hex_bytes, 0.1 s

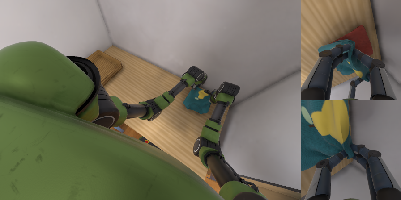R 481 683 390, 37 72 59, 38 -69 61, 0, tips 0 -12 144, 12 6 146, -12 3 146. L 365 682 463, 15 99 7, 89 -17 41, 2, tips 0 11 144, 12 -9 146, -12 -8 146. Base. Camera 833, 0 89 45, 100 0 0

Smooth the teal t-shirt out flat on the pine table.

7FE7FD80D800800800FFF80080080080080080080080080080880880A800800800FFF800800800800800800800800800800800800
